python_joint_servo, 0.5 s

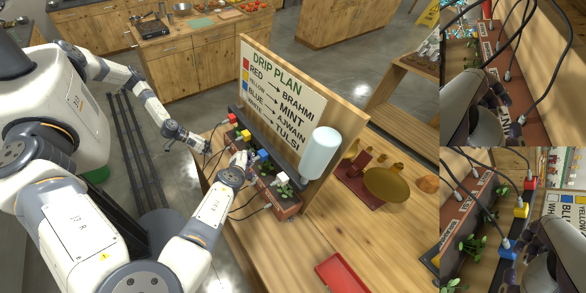R joints 99 63 -130 115 4 -7 18, 553 -213 281, 74 -1 -67, 1 100 0, 12, tips 17 28 106, 17 66 108, 7 43 74, -10 40 66, -21 39 60. L joints 34 41 -88 105 -27 -40 22, 476 90 86, 73 19 -66, -26 97 0, 12, tips 17 -28 107, 18 -66 108, 6 -44 74, -10 -40 66, -21 -39 59. Torso joints 925. Base. Camera 342 -554 885, 18 61 -77, 94 -34 -5
right.servo_j([1.726, 1.106, -2.270, 2.001, 0.071, -0.122, 0.313])
right.gripper.move(0.012)
right.move_thumb(0.017, 0.028, 0.106)
right.move_index(0.017, 0.066, 0.108)
right.move_middle(0.007, 0.043, 0.074)
right.move_ring(-0.010, 0.040, 0.066)
right.move_little(-0.021, 0.039, 0.060)
left.servo_j([0.587, 0.722, -1.532, 1.834, -0.463, -0.690, 0.383])
left.gripper.move(0.012)
left.move_thumb(0.017, -0.028, 0.107)
left.move_index(0.018, -0.066, 0.108)
left.move_middle(0.006, -0.044, 0.074)
left.move_ring(-0.010, -0.040, 0.066)
left.move_little(-0.021, -0.039, 0.059)
torso.move(0.925)
base.move(0.000, 0.000, 0.000)

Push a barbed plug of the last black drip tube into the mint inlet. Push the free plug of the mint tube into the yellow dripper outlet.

right.servo_j([1.785, 1.366, -2.358, 1.941, 0.030, 0.033, 0.234])
right.move_ring(-0.010, 0.040, 0.065)
left.servo_j([0.496, 0.858, -1.514, 2.044, -0.547, -0.881, 0.428])
left.move_index(0.018, -0.066, 0.107)
left.move_little(-0.021, -0.040, 0.059)
